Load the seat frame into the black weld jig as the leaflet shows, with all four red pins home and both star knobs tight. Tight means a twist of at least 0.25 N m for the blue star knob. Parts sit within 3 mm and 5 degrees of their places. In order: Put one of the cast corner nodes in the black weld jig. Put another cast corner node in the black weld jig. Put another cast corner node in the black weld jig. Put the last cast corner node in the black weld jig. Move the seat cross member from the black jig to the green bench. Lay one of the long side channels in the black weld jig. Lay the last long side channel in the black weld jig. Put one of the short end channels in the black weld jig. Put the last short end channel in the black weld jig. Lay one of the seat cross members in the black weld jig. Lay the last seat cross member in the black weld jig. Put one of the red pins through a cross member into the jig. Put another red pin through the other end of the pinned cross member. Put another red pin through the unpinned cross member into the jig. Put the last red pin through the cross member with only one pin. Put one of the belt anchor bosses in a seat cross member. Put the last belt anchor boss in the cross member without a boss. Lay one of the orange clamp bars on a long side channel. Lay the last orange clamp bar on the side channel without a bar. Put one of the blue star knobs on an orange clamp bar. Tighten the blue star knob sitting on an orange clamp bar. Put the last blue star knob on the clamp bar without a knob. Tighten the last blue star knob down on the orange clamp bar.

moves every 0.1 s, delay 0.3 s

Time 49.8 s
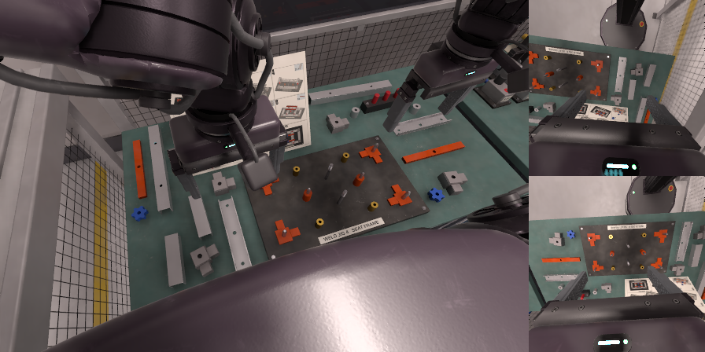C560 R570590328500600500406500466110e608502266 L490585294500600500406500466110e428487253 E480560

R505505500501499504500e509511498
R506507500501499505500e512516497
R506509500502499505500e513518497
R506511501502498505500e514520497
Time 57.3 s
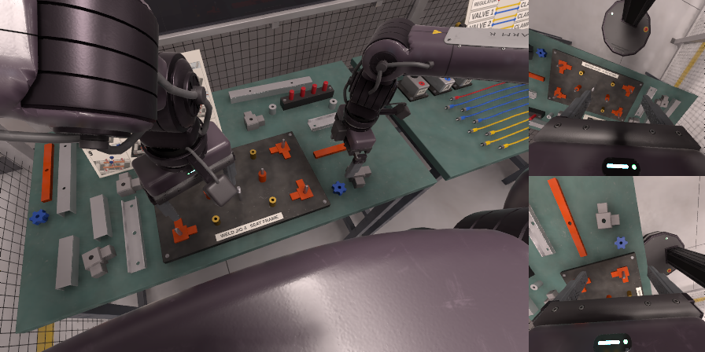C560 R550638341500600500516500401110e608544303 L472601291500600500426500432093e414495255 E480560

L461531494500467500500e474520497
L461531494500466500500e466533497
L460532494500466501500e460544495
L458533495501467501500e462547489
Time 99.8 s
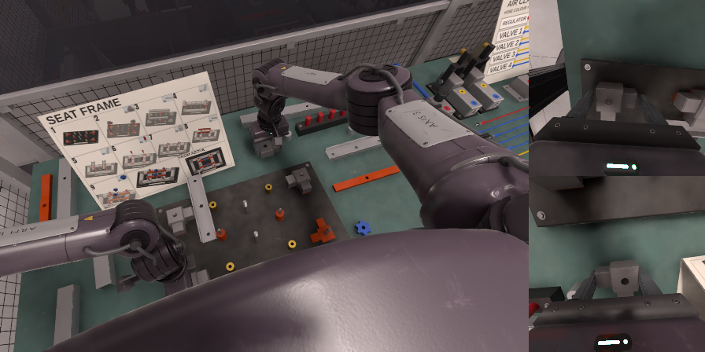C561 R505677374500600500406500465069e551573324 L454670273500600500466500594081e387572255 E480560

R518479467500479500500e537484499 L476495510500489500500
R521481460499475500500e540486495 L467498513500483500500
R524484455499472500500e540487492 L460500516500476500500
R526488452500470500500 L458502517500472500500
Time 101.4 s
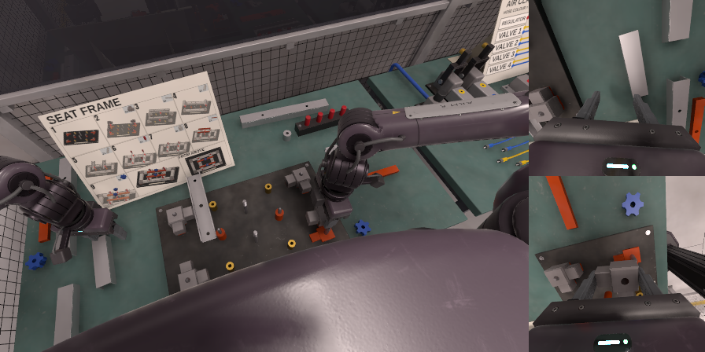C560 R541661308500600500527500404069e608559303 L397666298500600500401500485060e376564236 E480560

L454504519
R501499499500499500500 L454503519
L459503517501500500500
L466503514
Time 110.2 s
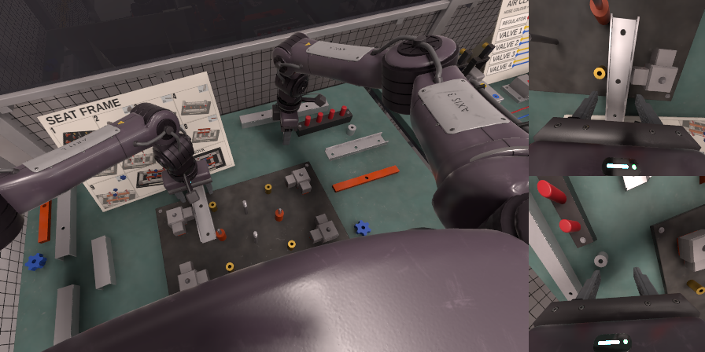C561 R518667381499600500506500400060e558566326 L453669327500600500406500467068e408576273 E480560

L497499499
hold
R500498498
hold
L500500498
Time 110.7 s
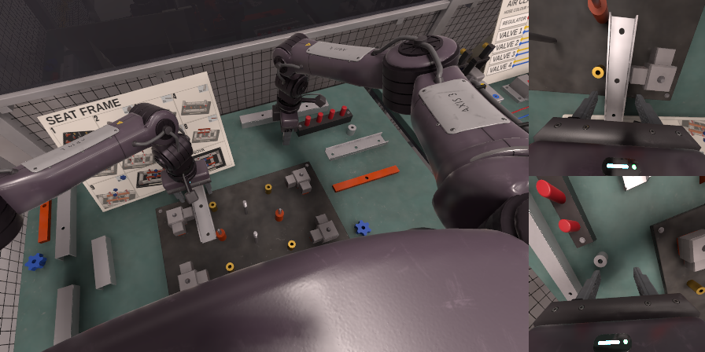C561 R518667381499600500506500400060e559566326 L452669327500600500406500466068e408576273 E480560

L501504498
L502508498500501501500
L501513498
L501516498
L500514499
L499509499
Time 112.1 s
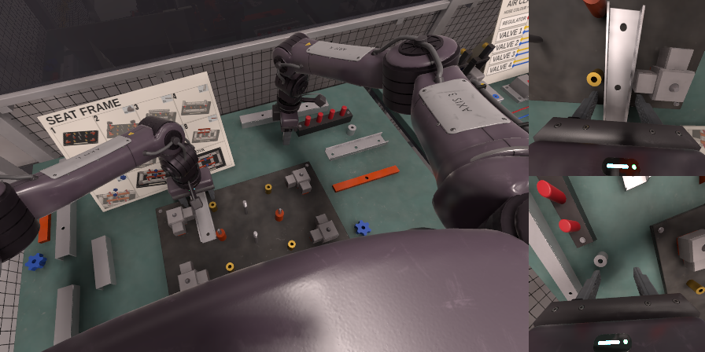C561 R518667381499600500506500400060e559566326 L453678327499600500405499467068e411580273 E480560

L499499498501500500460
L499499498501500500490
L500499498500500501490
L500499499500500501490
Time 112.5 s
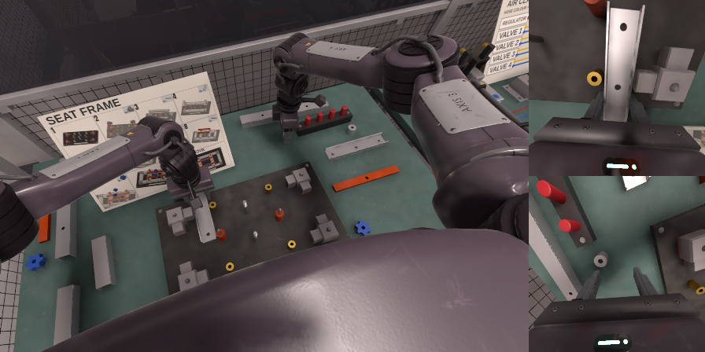C561 R518667381499600500506500400060e559566326 L453677327500600500406500467044e410580273 E480560

L500496499
L499492499
L500488499
L500485499
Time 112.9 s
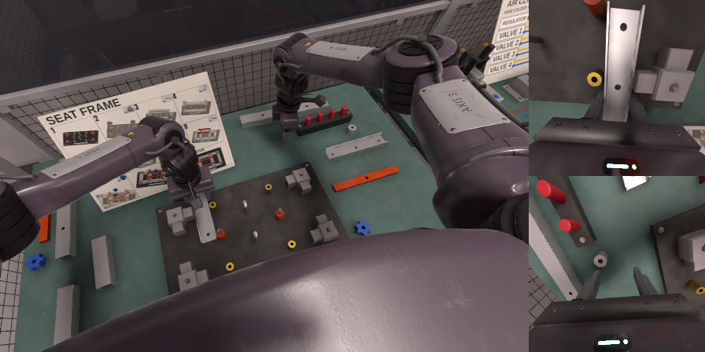C561 R518667381499600500506500400060e559566326 L453677327499600500406499467044e411580273 E480560

L500482498
L499481498
L499482499e498491503
L500483499e498487504
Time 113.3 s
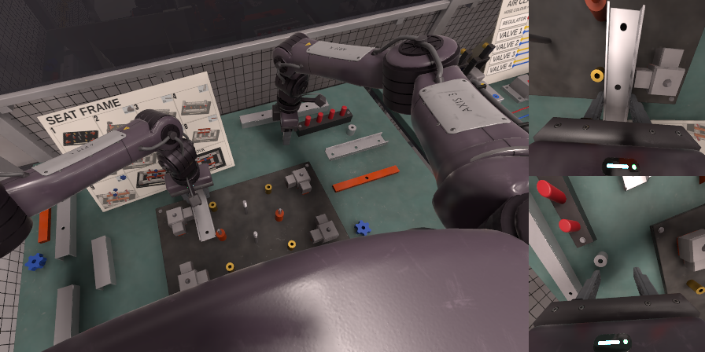C561 R518667381499600500506500400060e559566326 L453671327499600500406499467044e409578273 E480560

L500487498e499487505
L500491498e500490504
Le502495503
hold
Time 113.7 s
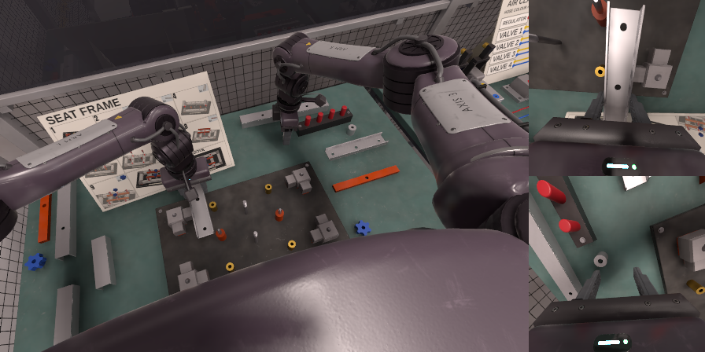C561 R518667381499600500506500400060e559565326 L453664327499600500406499467044e407572274 E480560

hold
hold
L494496492
L487493484e484490492
L479493475500500499500e475487485
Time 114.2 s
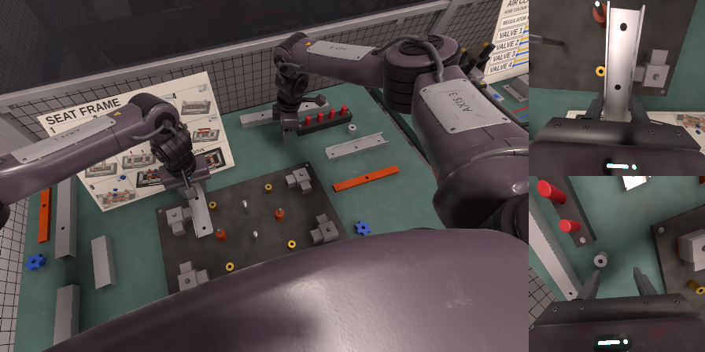C561 R518667381499600500506500400060e559565326 L453663327499600500406499467044e407571275 E480560

L474494467e470491477
L469497461e468496470
L466499458e468497465
L466502457e470496462
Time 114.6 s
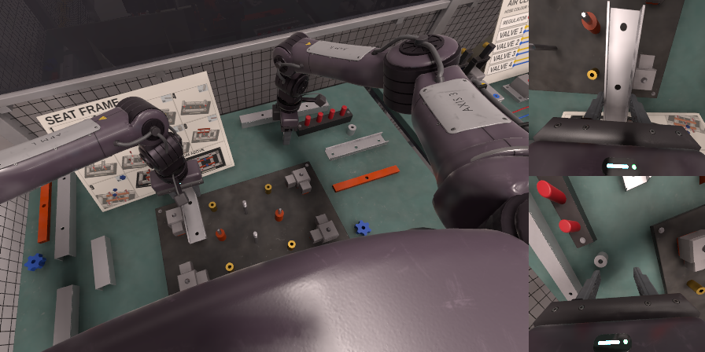C561 R518667381499600500506500400060e559565326 L446661319500600500406500467044e396567267 E480560

L467505458e473496460
L468509460e477497460
L471513464
L476516469
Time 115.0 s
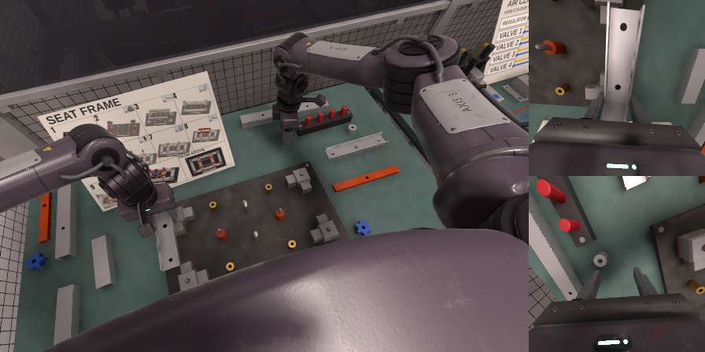C560 R518667381499600500506500400060e559566326 L432662302500600500406500467044e383565250 E480560

L480519474
L485522481
L490524486
L495521491
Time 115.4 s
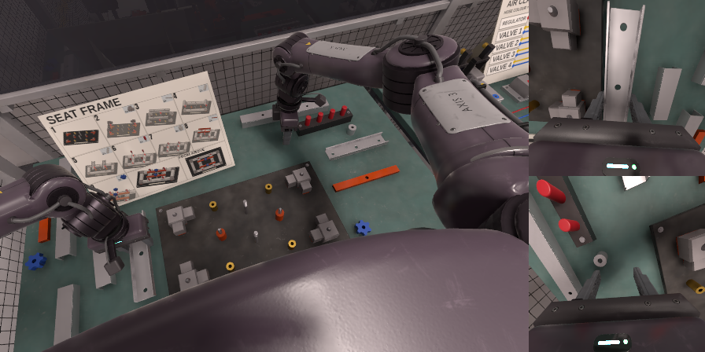C560 R518667381499600500506500400060e559566327 L419669286500600500405500467044e377566236 E480560

L498516496
L500508499
hold
hold
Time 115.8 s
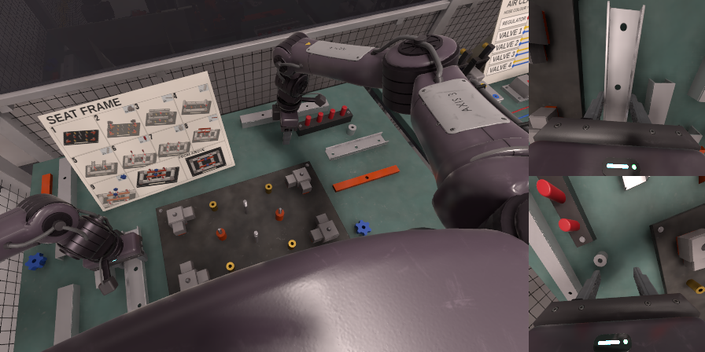C560 R518667381499600500506500400060e559566327 L416679282500600500406500467044e377569233 E480560

L501499499500500499500
hold
hold
hold
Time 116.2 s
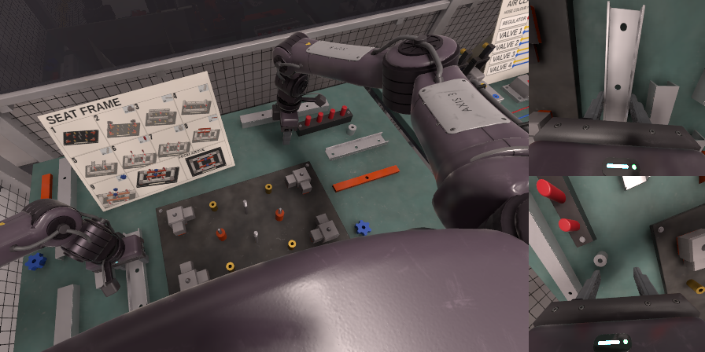C560 R518667381499600500506500400060e559566326 L416680282500600500406500467044e377569233 E480560

hold
L502498499
hold
L502499500
L501499500
hold
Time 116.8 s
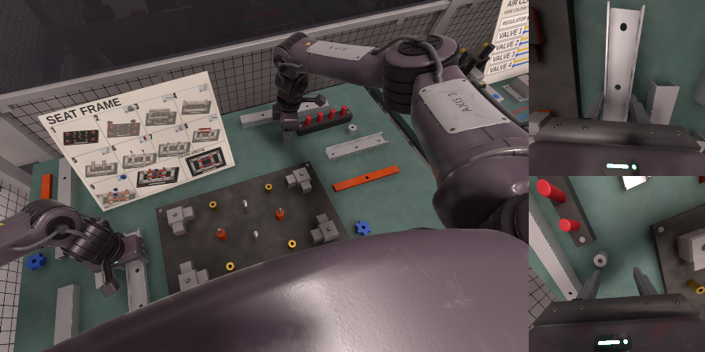C560 R518667381499600500506500400060e559566326 L416679282501600500406501467044e377569233 E480560

hold
L500500499
L499502499501500501500
L499504499
L500504499
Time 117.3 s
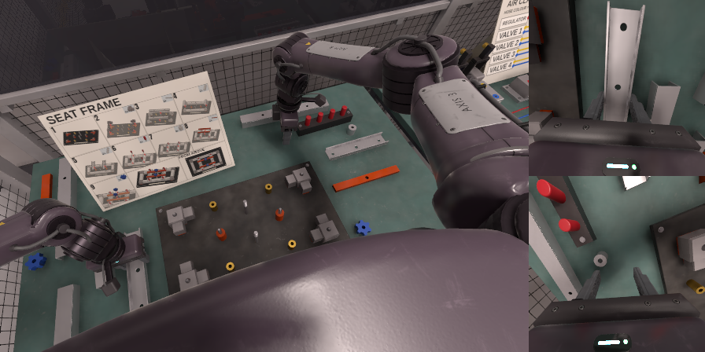C560 R518667381499600500506500400060e559566326 L416680282501600500406501467044e377569233 E480560

L501504499
L501504499
L501503499
hold
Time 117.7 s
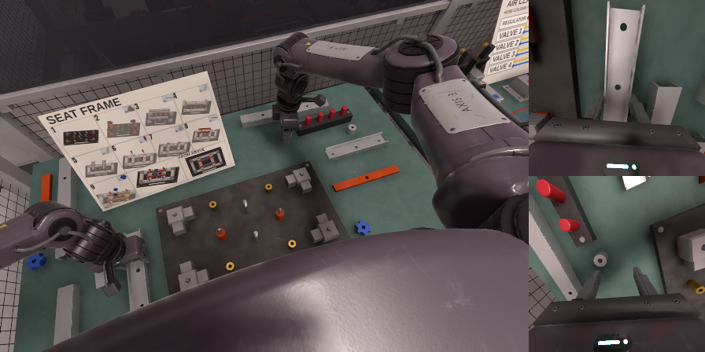C560 R518667381499600500506500400060e559566327 L416681283500600501406500467044e377570233 E480560

hold
L500499499500500500500
hold
hold
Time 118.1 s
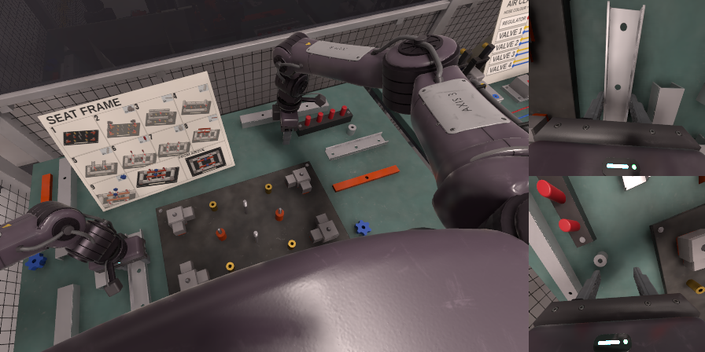C560 R518667381499600500506500400060e559566327 L415682283500600500405500467044e377571234 E480560

hold
L501499499500500500513
hold
hold
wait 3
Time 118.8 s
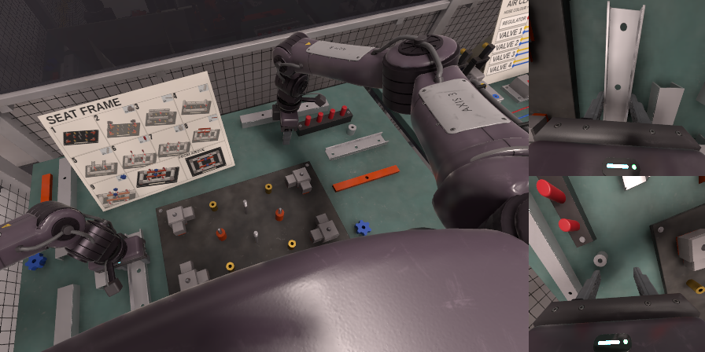C560 R518667381499600500506500400060e559566327 L415682283500600500406500467045e377571234 E480560

hold
L501493499
L501485499501500501503
L500479499
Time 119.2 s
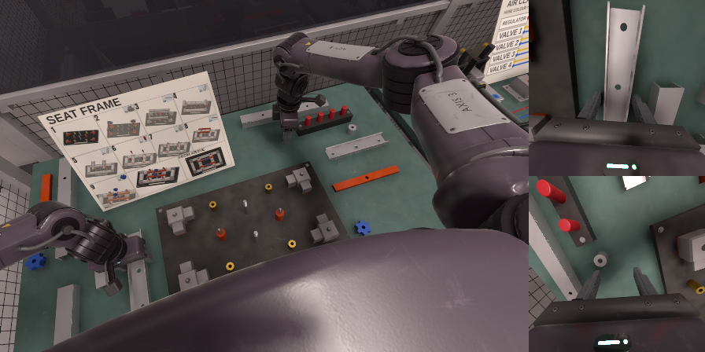C560 R518667381499600500506500400060e559566326 L416682283500600500406500467057e377571234 E480560

L498476500
L491481505
L481488510
L470493516500499500500
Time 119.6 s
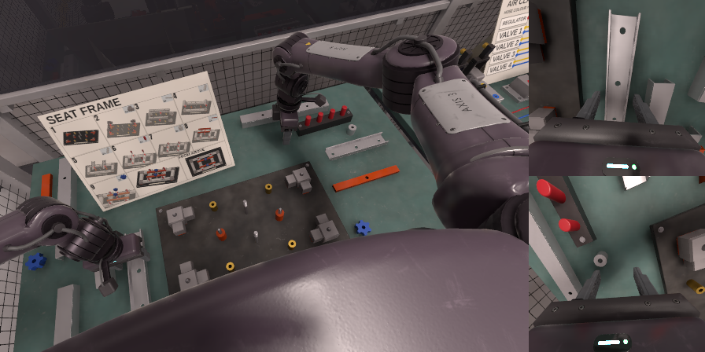C560 R518667381499600500506500400060e559566327 L415674283499600501406500467060e376567231 E480560

L461495521
L455496525
L453496526e502494513
L453497526
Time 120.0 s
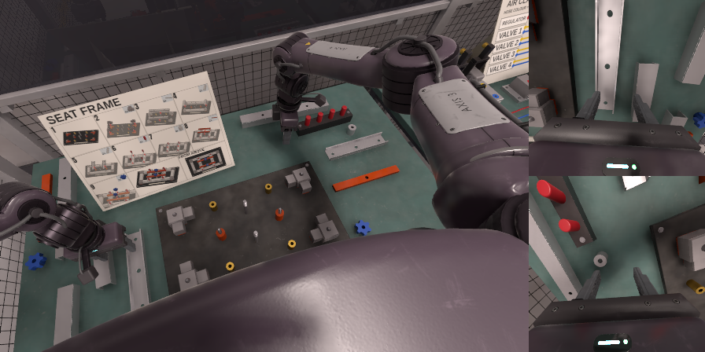C560 R518667381499600500506500400060e559566327 L403670290500600500406500466060e375565230 E480560

L452497526
L452498526
L453498526
L457499524
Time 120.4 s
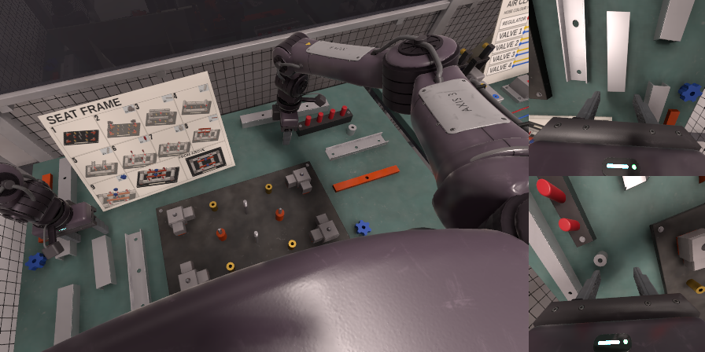C560 R518667381499600500506500400060e559566326 L379670303500600500406500466060e376563236 E480560

L462499521
L470498516501499501500
L479498510
L489499505
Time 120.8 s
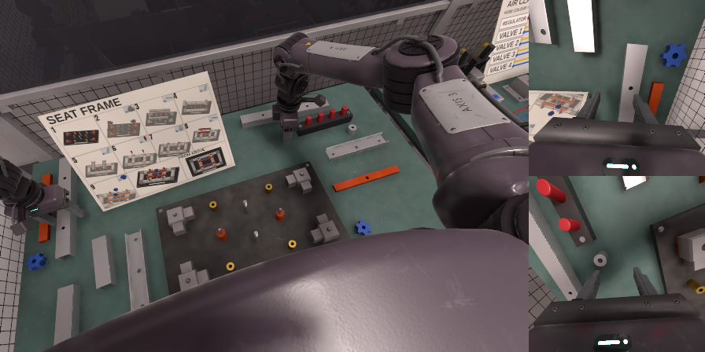C560 R518667381499600500506500400060e559565326 L362670312500600500406500467060e382565249 E480560

hold
hold
hold
hold
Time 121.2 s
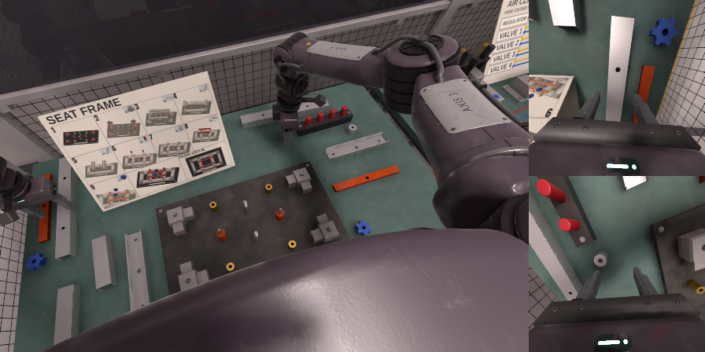C561 R518667381499600500506500400060e559565326 L356670316500600501406500466060e386567254 E480560

hold
L502498497
hold
L502498498
hold
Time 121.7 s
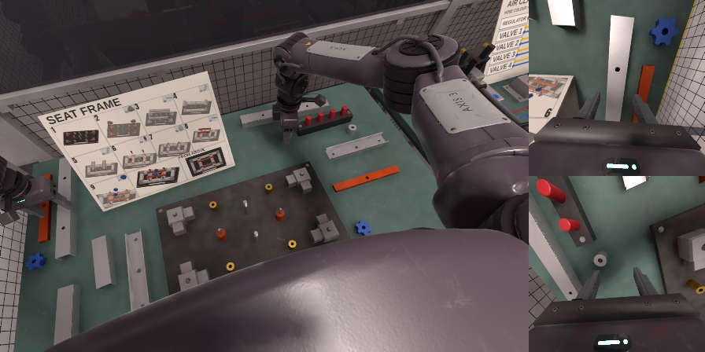C561 R518667381499600500506500400060e559565326 L356670316499600501406500466060e385566254 E480560

hold
L503505499499500499500
L503512499
L503518499499501500500
L503521498
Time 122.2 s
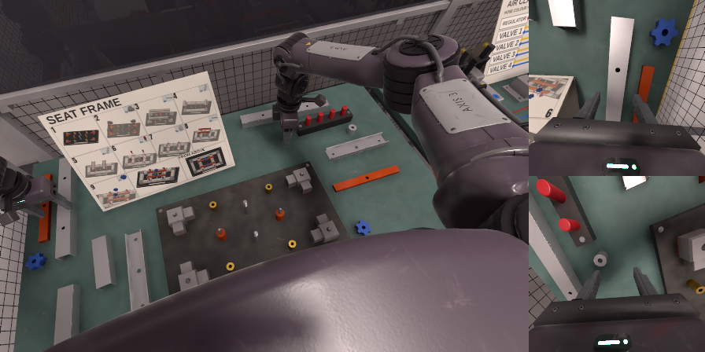C560 R518667381499600500506500400060e559565326 L356670316500600501406500466060e386567255 E480560

L503518498
L502513498
L502506497
hold
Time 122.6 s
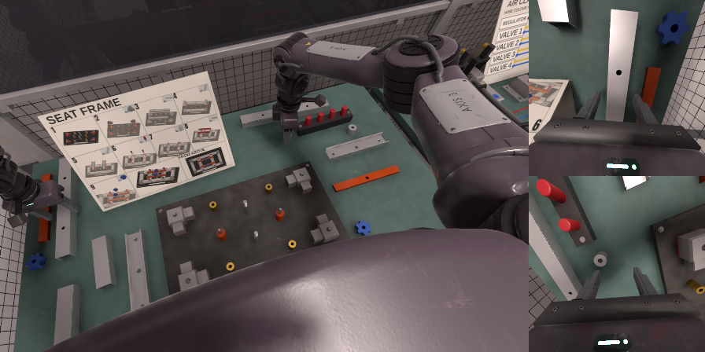C561 R518667381499600500506500400060e559565326 L357678316501600499406500467060e392573260 E480560

hold
L502498497500500500460
L502498497500500500460
L503498497500500500460
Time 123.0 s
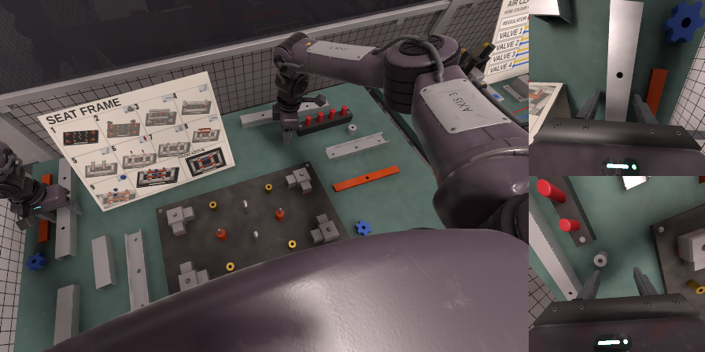C560 R518667381499600500506500400060e559565326 L357681316500600500406500467060e394575262 E480560

hold
hold
L503498497500500500460
L503498497500500500462
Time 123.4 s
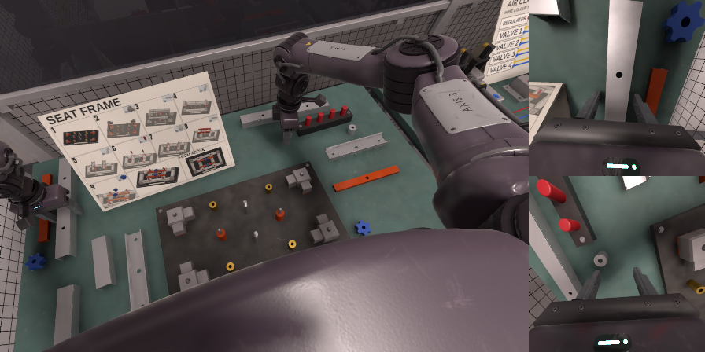C561 R518667381499600500506500400060e559565326 L356681316501600499406500467045e395575262 E480560

hold
L503497496
L503494496
L502489497
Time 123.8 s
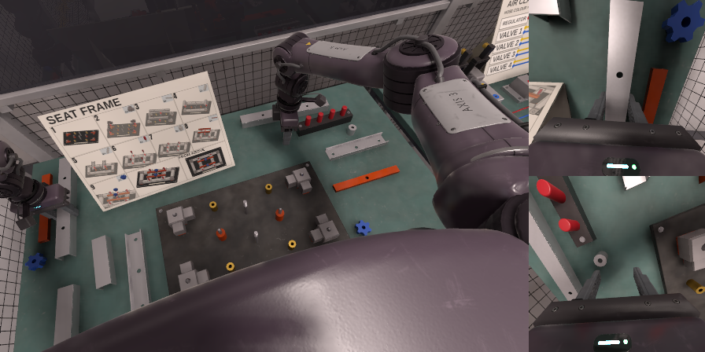C560 R518667381499600500506500400060e559565326 L356681316500600499406500467036e395576263 E480560

L502483497
L502479497
L502479497
L502480498e495489497
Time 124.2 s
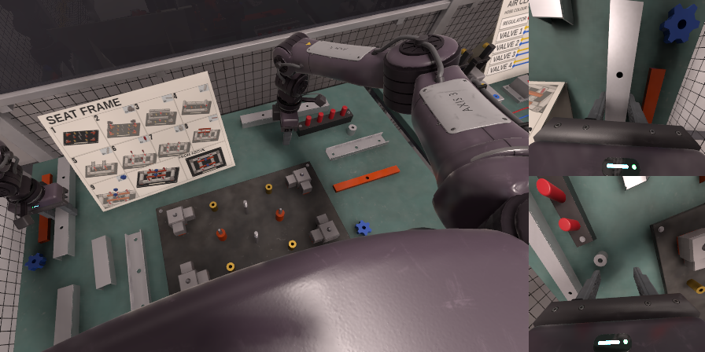C561 R518667381499600500506500400060e560565326 L357677316500600499406500467036e392573260 E480560

L502484498e497490500
L502489499
L502494499
hold
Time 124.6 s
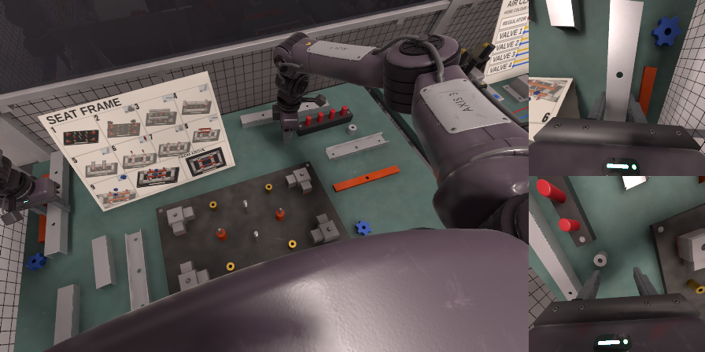C560 R518667381499600500506500400060e560565326 L357670316501600499406500467036e387567256 E480560

hold
L505497489
L510495479
L514492469
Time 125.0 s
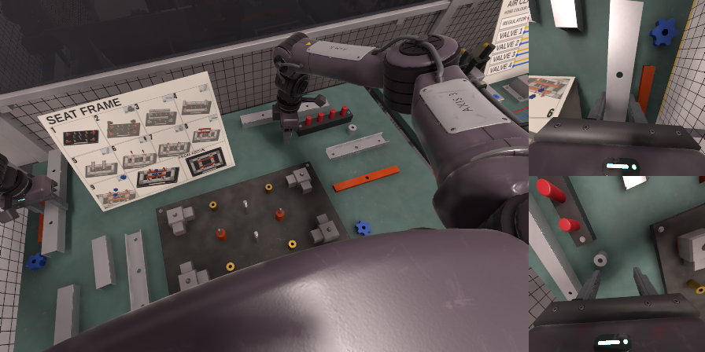C561 R518667381499600500506500400060e559565326 L357669316501600499406500467036e387566256 E480560

L518491462501500500500
L522491456
L525491454e487490456
L527490454e491490459
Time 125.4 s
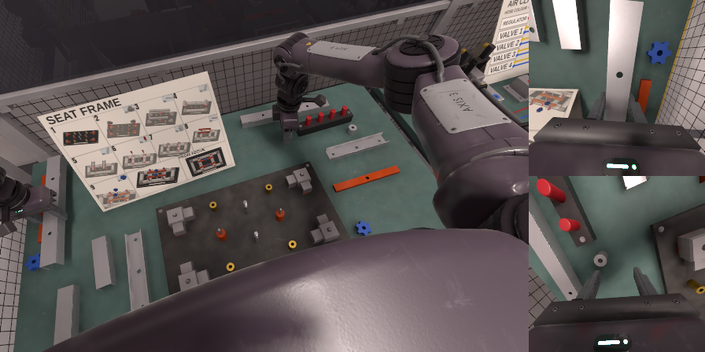C560 R518667381499600500506500400060e560565326 L363667301500600500406500466036e378563239 E480560

L529490455e494491462
L530491457e497492465
L530491461
R501499499500500500500 L530491464
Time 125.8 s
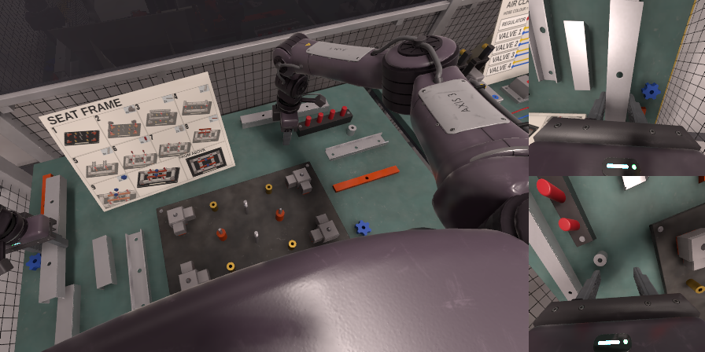C560 R518667381500600500506500400060e559566327 L373664284500600500406500466036e373558219 E480560

L531491467
L531491471500504500500
L532492473500508500500
L533492476500511500500
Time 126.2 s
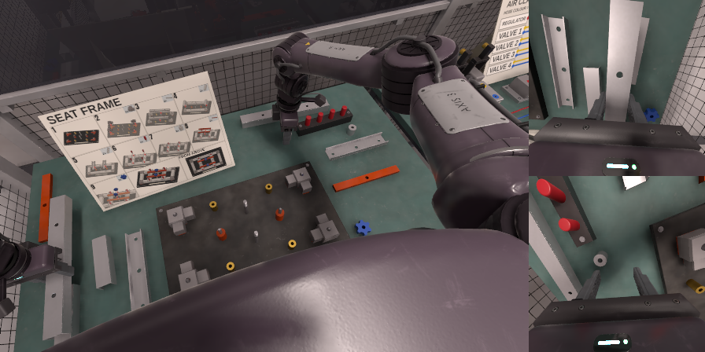C560 R518667381500600500506500400060e559566327 L386660268500600500406500466036e373555204 E480560

L533492479500512500500
L533493481500514500500
L533493484500516500500
L534493487500517500500
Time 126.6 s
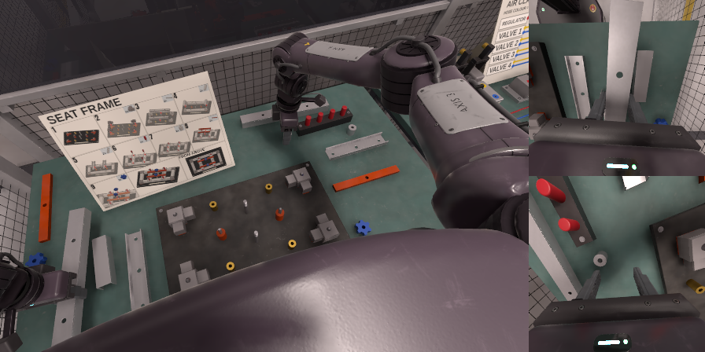C560 R518667381500600500506500400060e558566327 L399657258500600500402500481036e374553197 E480560

L535493490500517500500
L536494492500518500500
L537494495500519500500
L537494498500520500500e496509537
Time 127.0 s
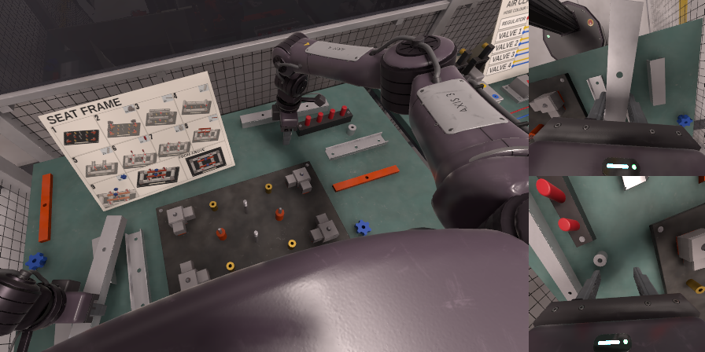C560 R518667381500600500506500400060e558566327 L414655252500600500400500506036e374554198 E480560

L538495501500521500500e497513545
L538495504501521500500e502515552
L541496506500520500500e506516562
L542496510500520500500e513509573
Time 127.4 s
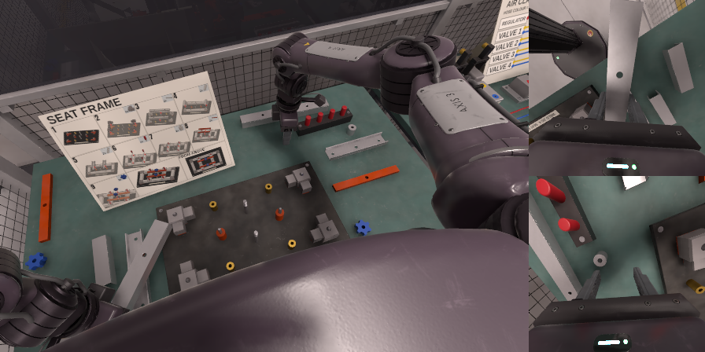C560 R518667381500600500506500400060e558566327 L430652252499600500407500536036e373559213 E480560

L543497512500521499500e523496579
R502500498 L542497514501520499500e532486578
L541498516501519500500e540483572
L541499518500518500500e544488559
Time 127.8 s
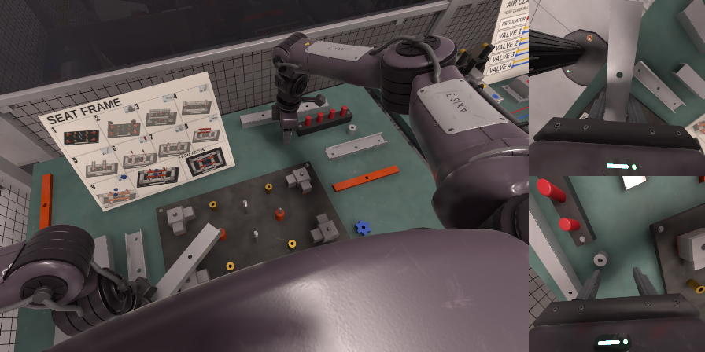C560 R518667381500600500506500400060e558566327 L450651256500600500425500567036e379562244 E480560

L542500521500517499500e546487548
L542502523501515499500e545491539
L540504525501514499500e540500528
L537506524500512499500e534506520
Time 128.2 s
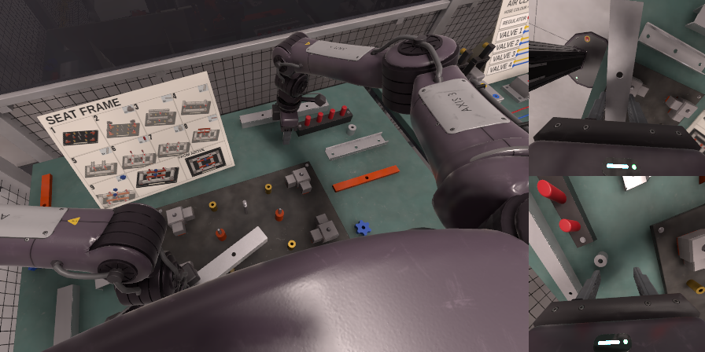C560 R518667381499600500506500400060e558566326 L465652264499600500443500582036e398556272 E480560

L532507522500509499500e530505515
L527508520501507499500
L523510518501506499500
L518513513501504499500
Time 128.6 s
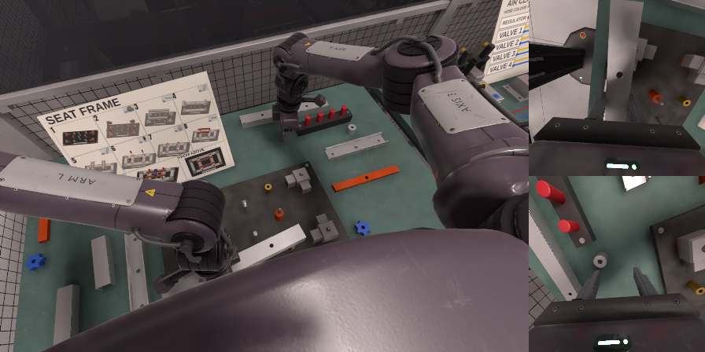C561 R518667381499600500506500400060e558566326 L483655276499600500460500592036e415558282 E480560

L513514510501503499500
L508513506
L504512502
L501507500
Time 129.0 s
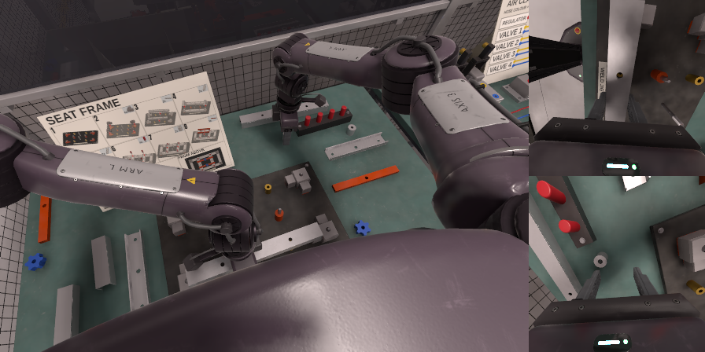C561 R518667381499600500506500400060e558566326 L489661282500600500466500594036e423561285 E480560

hold
L500499499
L500499499500500500500
hold
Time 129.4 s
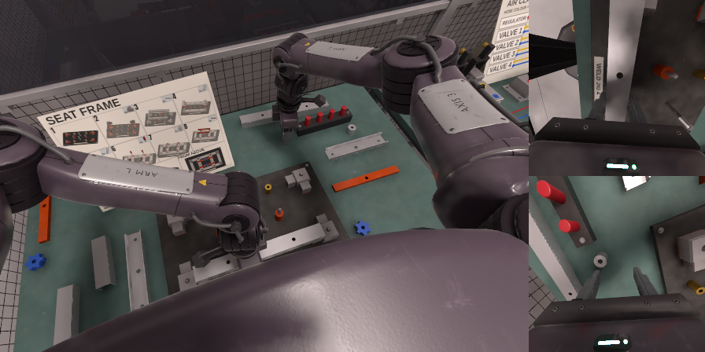C560 R518667381499600500506500400060e558566326 L491665283500600501466500594036e425564285 E480560

hold
L499498498501500499500
L499498498501500497500
L499499498501500497500
L499500498501500497500
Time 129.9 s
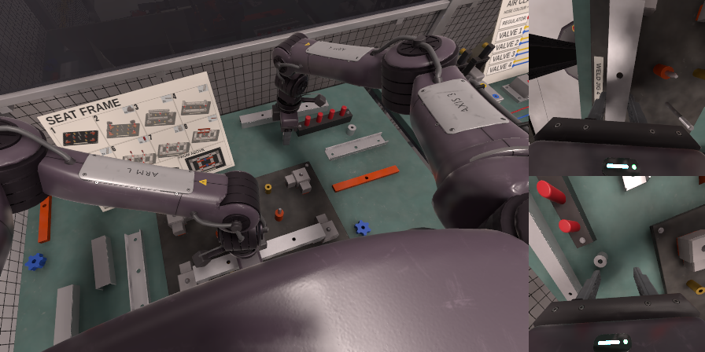C561 R518667381499600500506500400060e558566326 L491664282501600501466499594036e424564285 E480560

L499501498
L499503498
L500504498
L500504499
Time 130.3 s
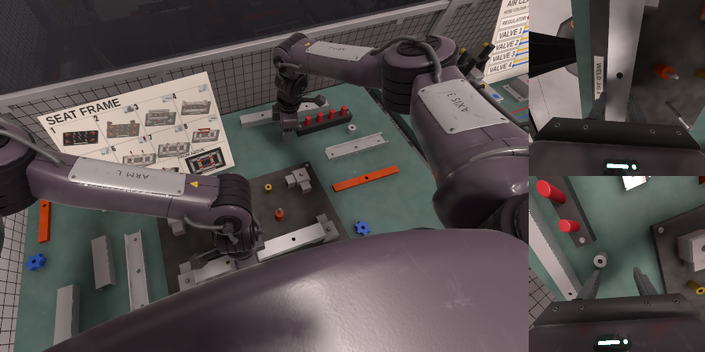C560 R518667381499600500506500400060e558566326 L491665282504600502466500594036e421564284 E480560

L499504499
L499504499
L499503498
L500503498
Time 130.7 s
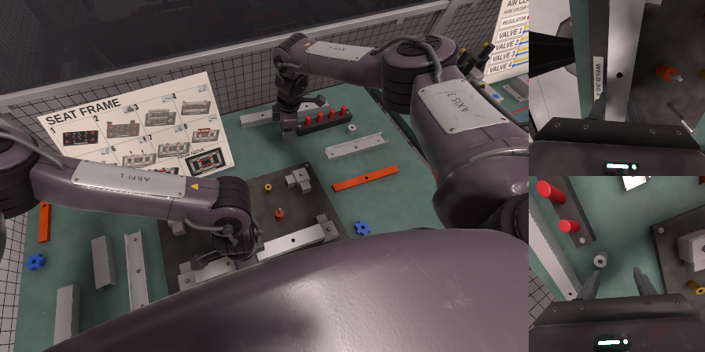C561 R518667381499600500506500400060e558566326 L490667282504600502466500594036e422565284 E480560

L500504499
L500504499
L500504499
L499504499
